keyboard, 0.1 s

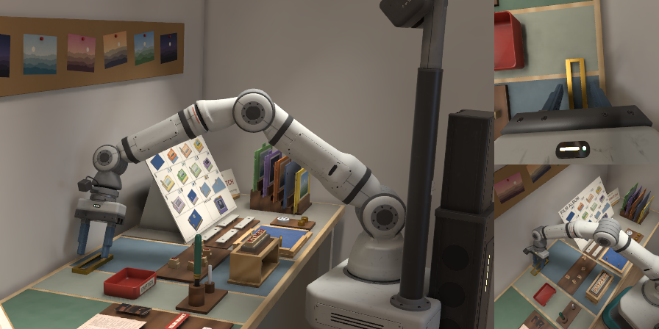R -348 545 1636, -12 92 -37, -95 0 31, 53. Camera 581, 1 19 98, 100 -4 0

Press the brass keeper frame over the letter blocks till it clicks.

> f4
